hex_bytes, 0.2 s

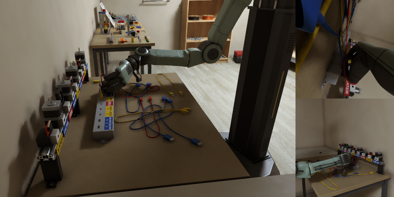R -201 390 915, -89 36 -27, 26 -10 -96, 0, tips 20 45 128, 25 69 131, 8 54 76, -13 52 68. Base. Camera 434, 0 43 90, 100 1 0

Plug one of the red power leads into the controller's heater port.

7E67DF7F0800800800FFF800800800800800800800800800800800800800800800
